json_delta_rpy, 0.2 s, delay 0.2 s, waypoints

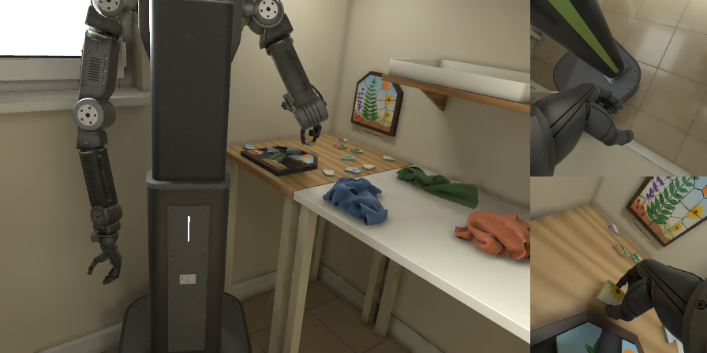R 342 -477 853, 0 0 -100, 32 -95 0, 20, tips 13 16 104, 13 61 105, 5 37 56, -8 34 51, -18 33 46. L -64 266 530, -8 60 -80, 6 80 60, 40, tips 13 -13 104, 18 -66 105, 3 -66 106, -10 -66 102, -23 -68 92. Base. Camera -1234 24 1335, 91 -19 -37, -18 -98 8

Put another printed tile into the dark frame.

{"right": {"position": {"x": -53.0, "y": 30.7, "z": 18.8}, "rotation": {"roll": 0.1, "pitch": 0.2, "yaw": 0.5}, "grip": 0.07, "thumb": {"thumb_x": 0.7, "thumb_y": 9.2, "thumb_z": -1.6}, "index": {"index_x": 1.3, "index_y": -9.2, "index_z": -1.6}, "middle": {"middle_x": 0.0, "middle_y": 0.0, "middle_z": -1.8}, "ring": {"ring_x": 0.0, "ring_y": 0.0, "ring_z": -1.8}, "little": {"little_x": 0.3, "little_y": 0.1, "little_z": -0.8}}, "left": {"position": {"x": -0.2, "y": 0.0, "z": -0.1}, "rotation": {"roll": -0.1, "pitch": -0.1, "yaw": 0.2}, "thumb": {"thumb_x": 0.2, "thumb_y": -0.3, "thumb_z": -0.4}, "middle": {"middle_x": 0.0, "middle_y": 0.6, "middle_z": -0.5}, "ring": {"ring_x": -0.1, "ring_y": -0.4, "ring_z": 0.0}, "little": {"little_x": -0.1, "little_y": -0.1, "little_z": -0.3}}, "base": {"forward": 0.4, "left": -0.3, "turn_left": 0.0}}
